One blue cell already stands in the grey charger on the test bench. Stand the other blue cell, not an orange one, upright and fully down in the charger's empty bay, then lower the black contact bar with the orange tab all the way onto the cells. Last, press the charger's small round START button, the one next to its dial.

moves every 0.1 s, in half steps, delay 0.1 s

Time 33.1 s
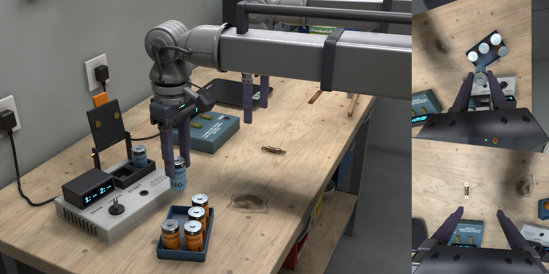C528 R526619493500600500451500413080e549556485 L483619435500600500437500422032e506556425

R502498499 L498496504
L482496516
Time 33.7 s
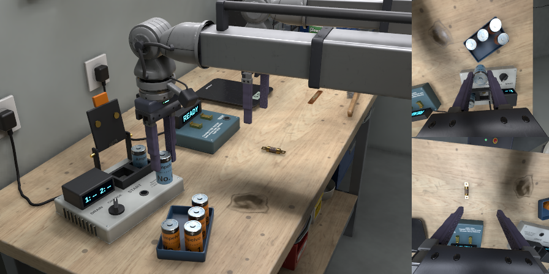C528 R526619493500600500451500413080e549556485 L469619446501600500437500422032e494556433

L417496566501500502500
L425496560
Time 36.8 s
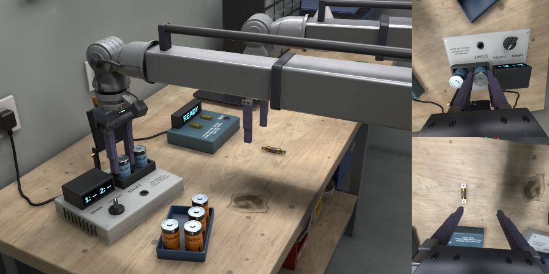C528 R526631493500600500451500413080e549569485 L451631459500600500437500422032e474569447

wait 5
L500498500500500500510
L500498500500500500509
hold
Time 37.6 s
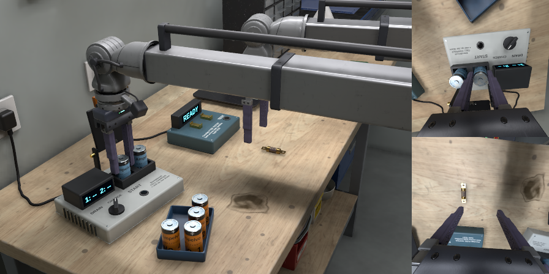C528 R526631493500600500451500413080e549569485 L451631459500600500437500422032e474569447

hold
hold
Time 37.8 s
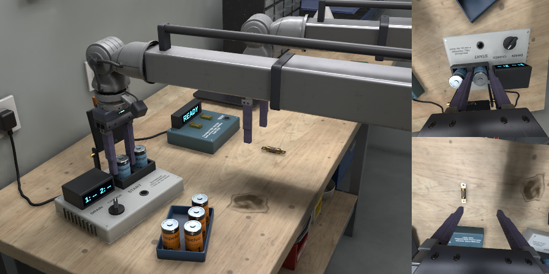C528 R526631493500600500451500413080e549569485 L451631459500600500437500422041e474569447

hold
L503496500502500503500
L501496502510500513500
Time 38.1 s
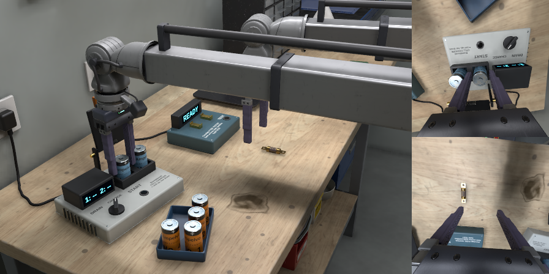C528 R526631493500600500451500413080e549569485 L451631459500600500437500422041e474569447

L501492502520500523500
L500486500525500529500
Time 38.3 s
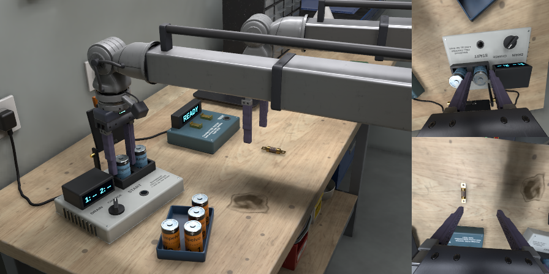C528 R525631493500600500451500413080e549569485 L451631459495600504437500422041e478569444

L500480500526500531500
L498474501524500532500
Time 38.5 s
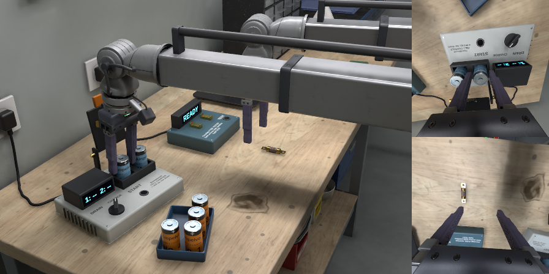C528 R526631493500600500451500413080e549569485 L451630459482597515437500422041e485569439

L498470501524500532511
L500464503526500531500
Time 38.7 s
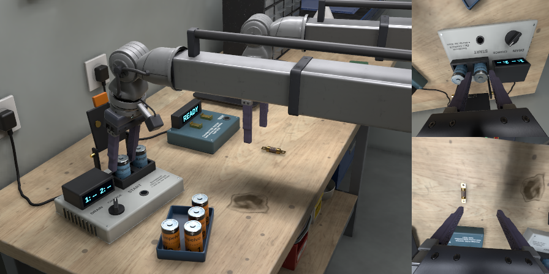C528 R526631493500600500451500413080e549569485 L451628460474594521437500422041e491569434

L499458506526500531500
L502452516527500532500
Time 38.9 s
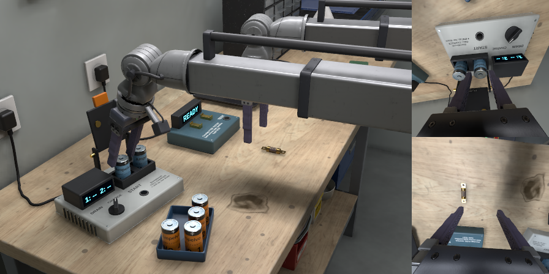C528 R526631493500600500451500413080e549569485 L451624460464589529437500422043e497569430

L505448526526500531500
L501444532526500531500
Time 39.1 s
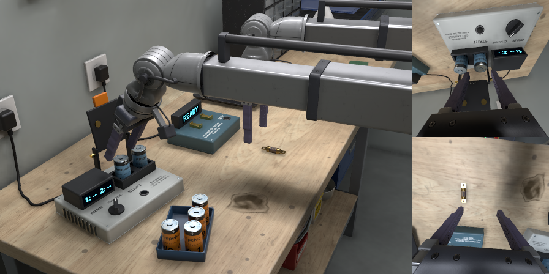C528 R526631493500600500451500413080e549569485 L451620462455581537437500422052e503569428

L496438531524500532500
L490434530524500532500
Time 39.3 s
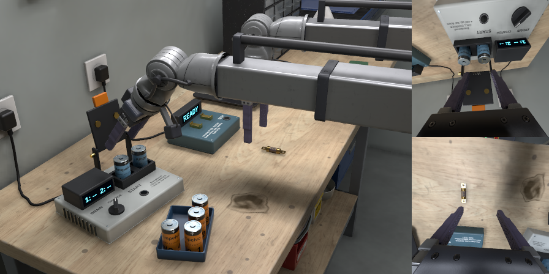C528 R526631493500600500451500413080e549569485 L450614465447573543437500422052e508569427

L486432528526500531500
L481428527526500531500
